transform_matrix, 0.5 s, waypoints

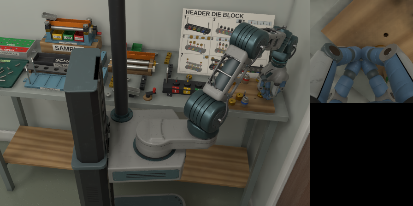R 569 265 44, 0 0 -100, 7 100 0, 3, tips 0 -11 158, 11 0 159, 0 11 159, -11 0 159. Base. Camera -25 -837 963, 7 75 -65, 100 -7 3
matrix: -0.998 0.070 -0.002 0.569 0.070 0.998 -0.003 0.265 0.002 -0.003 -1.000 0.044; gripper: 0.003; thumb: 0.000 -0.011 0.158; index: 0.011 0.000 0.159; middle: 0.000 0.011 0.159; ring: -0.011 0.000 0.159
base: 0.000 0.000 0.000

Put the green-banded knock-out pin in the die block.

matrix: -0.997 0.071 -0.002 0.569 0.071 0.997 -0.003 0.266 0.002 -0.003 -1.000 0.066; gripper: 0.000; thumb: 0.000 -0.001 0.152; index: -0.006 0.000 0.148; middle: 0.000 -0.006 0.148; ring: 0.006 0.000 0.148
